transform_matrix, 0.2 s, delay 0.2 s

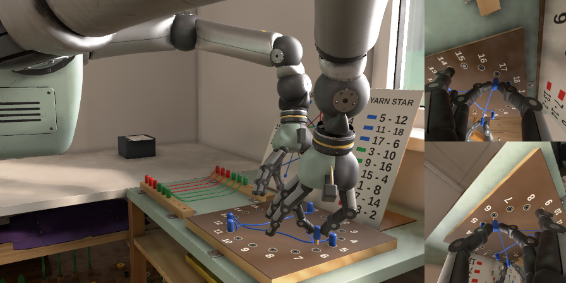R 493 -216 64, 8 26 -96, -85 52 7, 7, tips 0 -13 144, 23 78 145, 0 12 146, -23 81 144. L 571 -24 63, -13 -24 -96, 97 -23 -8, 7, tips 0 13 145, 23 -78 145, 0 -11 146, -23 -78 145. Base. Camera 98 -721 313, 37 91 -17, 93 -37 0
right matrix: -0.520 -0.851 0.078 0.493 -0.814 0.521 0.256 -0.216 -0.258 0.070 -0.964 0.064; gripper: 0.007; thumb: 0.000 -0.013 0.144; index: 0.023 0.078 0.145; middle: 0.000 0.012 0.146; ring: -0.023 0.081 0.144
left matrix: 0.200 0.971 -0.131 0.571 0.944 -0.227 -0.237 -0.024 -0.260 -0.076 -0.963 0.063; gripper: 0.007; thumb: 0.000 0.013 0.145; index: 0.023 -0.078 0.145; middle: 0.000 -0.011 0.146; ring: -0.023 -0.078 0.145
base: 0.000 0.000 0.000

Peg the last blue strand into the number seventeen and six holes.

right matrix: -0.520 -0.851 0.077 0.492 -0.814 0.521 0.256 -0.217 -0.258 0.070 -0.964 0.054; gripper: 0.000; thumb: 0.000 -0.004 0.140; index: 0.023 0.078 0.146; middle: 0.000 -0.003 0.140; ring: -0.023 0.080 0.144
left matrix: 0.200 0.971 -0.131 0.571 0.945 -0.227 -0.237 -0.025 -0.260 -0.077 -0.962 0.054; gripper: 0.000; thumb: 0.000 0.003 0.140; middle: 0.000 0.005 0.139
